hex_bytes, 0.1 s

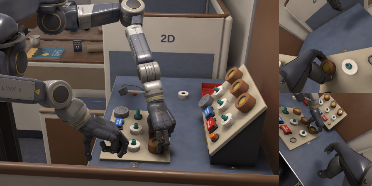R -94 568 746, 0 100 0, 96 0 27, 68, tips 15 5 124, 24 88 126, 6 88 126, -10 40 66, -22 39 59. L 60 660 925, 0 100 0, -36 0 93, 49, tips 21 -15 125, 23 -79 125, 5 -78 126, -10 -42 56, -22 -42 51. Base. Camera 699, 0 46 89, 100 0 0

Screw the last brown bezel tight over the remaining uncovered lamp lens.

8008008008008008004AD8008008008008008008008008008008008008008008008017F98027FD8028A0A45800800800800800800800800800800800800800800800800800800
